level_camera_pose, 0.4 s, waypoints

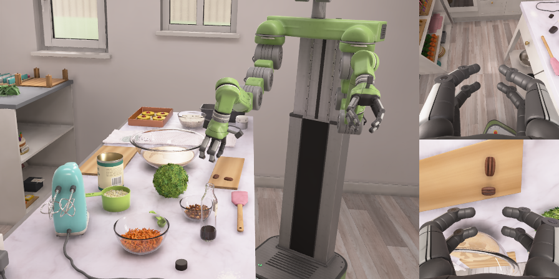R 19 531 1452, -20 98 7, -34 0 -94, 40, tips 19 -28 131, 18 28 131, -18 28 131, -18 -28 131. L 507 363 1343, -14 71 -69, -98 0 20, 31, tips 18 24 147, 18 -23 147, -18 -24 147, -18 23 147. Base. Camera 1519, 1 30 95, 100 -3 0
R505633613480598507466500406040t500500500i500500500m500500500r500500500 L627591586486571431402500520031t500500500i500500500m500500500r500500500 B500500500

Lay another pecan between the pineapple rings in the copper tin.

R505650613480598507467500406041t500499499r500501500 Lm500499500
